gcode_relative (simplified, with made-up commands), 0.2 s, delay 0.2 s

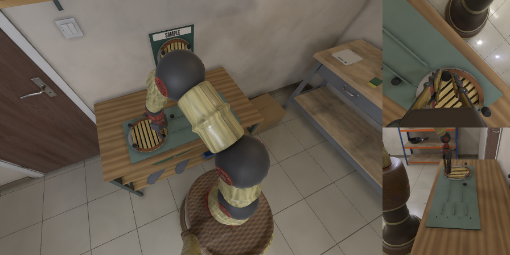R 526 136 78, 1 0 -100, -69 72 0, 27. Camera 38 166 938, 46 -21 -86, -41 -91 0

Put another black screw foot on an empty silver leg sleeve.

G91 G1 X0.5 Y-0.4 Z-0.2 A0.0 B0.0 C0.0 S36.7
